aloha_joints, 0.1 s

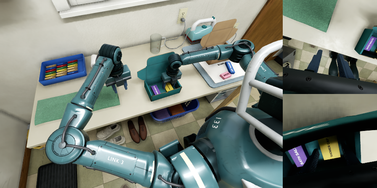R joints 94 17 -102 88 95 -79 75, 472 -31 31, 0 0 -100, -9 -100 0, 59. L joints 115 54 -99 98 106 -98 43, 459 274 199, 1 -1 -100, -1 -100 1, 40. Torso joints 360. Base. Camera 86 320 705, 50 -21 -84, -41 -91 -2
[2.000, 0.938, -1.726, 1.706, 1.850, -1.718, 0.758, 0.36, 1.647, 0.296, -1.786, 1.529, 1.657, -1.383, 1.304, 0.53, 0.360, 0.000, 0.000, 0.000]

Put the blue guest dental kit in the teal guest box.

[2.002, 0.938, -1.725, 1.706, 1.851, -1.721, 0.758, 0.36, 1.733, 0.305, -1.763, 1.551, 1.734, -1.435, 1.308, 0.53, 0.359, 0.000, 0.000, 0.000]
